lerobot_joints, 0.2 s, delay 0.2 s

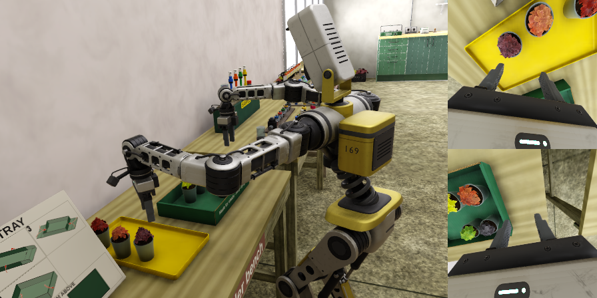R joints 99 -8 -94 47 -79 92 -149, 520 61 962, 0 0 -100, 40 -91 0, 50. L joints 99 97 -91 84 88 -98 60, 310 600 936, 0 0 -100, 95 -31 0, 74. Torso joints 355. Base. Camera -554 1007 1454, 72 -61 -35, -67 -74 -9
{"right_j1.pos": 99.4, "right_j2.pos": -7.8, "right_j3.pos": -94.3, "right_j4.pos": 47.1, "right_j5.pos": -79.5, "right_j6.pos": 92.3, "right_j7.pos": -149.0, "right_grip.pos": 45, "left_j1.pos": 99.2, "left_j2.pos": 96.7, "left_j3.pos": -91.3, "left_j4.pos": 84.5, "left_j5.pos": 88.2, "left_j6.pos": -97.7, "left_j7.pos": 59.7, "left_grip.pos": 67, "t1.pos": 355.3, "forward.pos": 0.0, "left.pos": 0.0, "turn_left.pos": 0.0}

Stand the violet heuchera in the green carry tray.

{"right_j1.pos": 99.4, "right_j2.pos": -7.8, "right_j3.pos": -94.3, "right_j4.pos": 47.1, "right_j5.pos": -79.5, "right_j6.pos": 92.3, "right_j7.pos": -149.1, "right_grip.pos": 45, "left_j1.pos": 98.2, "left_j2.pos": 98.4, "left_j3.pos": -90.0, "left_j4.pos": 77.7, "left_j5.pos": 86.9, "left_j6.pos": -97.7, "left_j7.pos": 51.1, "left_grip.pos": 67, "t1.pos": 355.3, "forward.pos": 0.0, "left.pos": 0.0, "turn_left.pos": 0.0}
